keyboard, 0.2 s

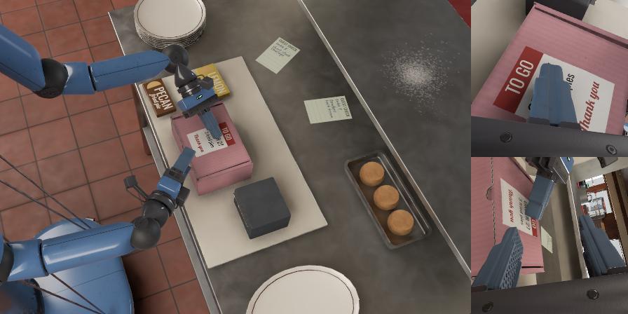R -77 1155 655, 37 15 91, 19 -98 9, 60. L -5 1214 776, 50 57 -65, -80 0 -60, 0. Base. Camera 1327, 3 86 50, 100 -4 0

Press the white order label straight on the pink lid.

R> d1 r14 s15 z6 L> a22 f1 s8
